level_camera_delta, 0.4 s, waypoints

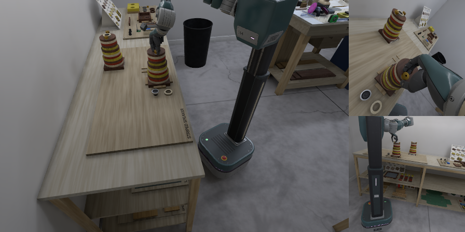R -105 485 976, -1 100 1, -47 -1 88, 26, tips 15 25 124, 24 67 126, 6 65 126, -10 42 60, -21 40 55. Base. Camera 1584, -1 71 70, 100 1 0

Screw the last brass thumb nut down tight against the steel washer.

R500500500500500500507t500498500i500504500m500505500r500499505l500500504 B500500500
